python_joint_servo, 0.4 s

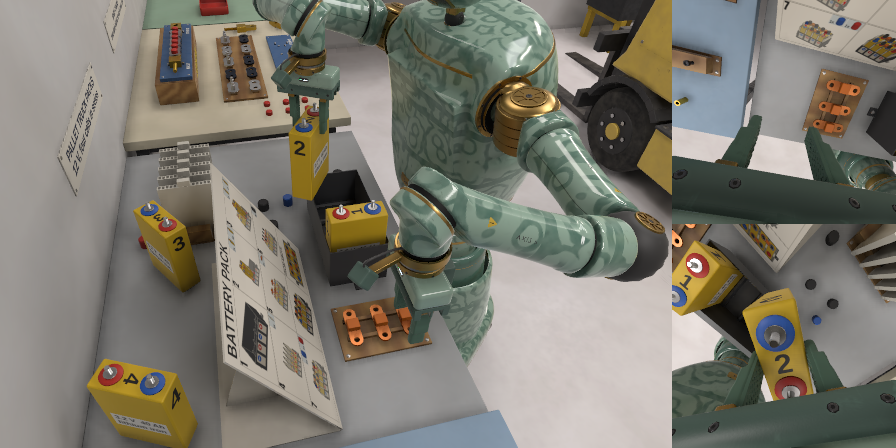R joints 118 12 -82 100 -114 122 -1, 413 3 273, 0 0 -100, 76 -65 0, 46. L joints 91 79 -62 103 144 -138 -114, 439 462 216, 1 0 -100, -17 -99 0, 51. Torso joints 258. Base. Camera 700 792 772, -30 -67 -68, -92 40 1
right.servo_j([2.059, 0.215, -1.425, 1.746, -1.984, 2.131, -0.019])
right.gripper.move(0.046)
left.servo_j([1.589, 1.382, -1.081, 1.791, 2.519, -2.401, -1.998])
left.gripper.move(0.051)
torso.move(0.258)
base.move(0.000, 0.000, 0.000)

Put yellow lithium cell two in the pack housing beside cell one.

right.servo_j([2.012, -0.068, -1.342, 1.554, -2.116, 2.223, 0.830])
right.gripper.move(0.035)
left.servo_j([1.590, 1.385, -1.080, 1.795, 2.522, -2.401, -1.996])
